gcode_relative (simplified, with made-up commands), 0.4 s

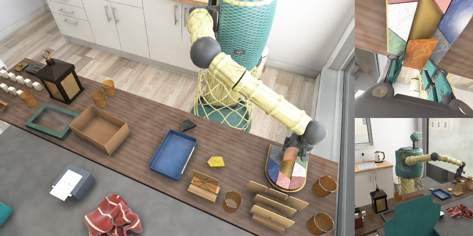R 725 219 84, -31 10 -95, -34 -94 1, 53. Base. Camera 1312 -231 1002, -62 -7 -78, -8 100 -2

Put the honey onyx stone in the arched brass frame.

G91 G1 X0.5 Y4.5 Z-10.4 A0.2 B0.0 C-2.0 S43.0
